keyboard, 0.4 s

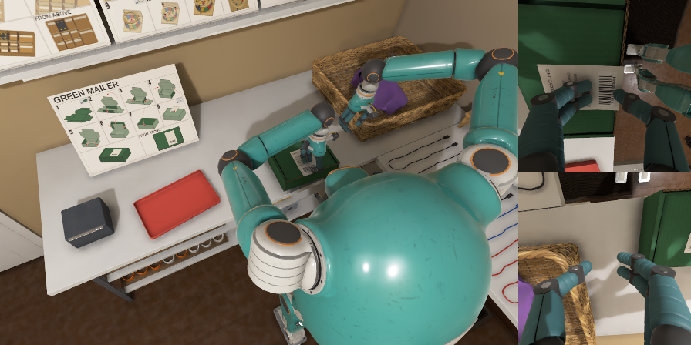R 355 805 761, -1 100 0, -92 0 -38, 36, tips 0 -27 146, 12 26 147, -12 26 147. L 196 857 614, 1 100 -5, 36 -5 -93, 30, tips 0 21 142, 12 -25 144, -12 -25 145. Base. Camera 936, 1 83 56, 100 -2 0

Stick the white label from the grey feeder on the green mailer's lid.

R> x1 L> s1 z14 thumb 0 20 7 index 0 -14 4 middle 0 -16 4
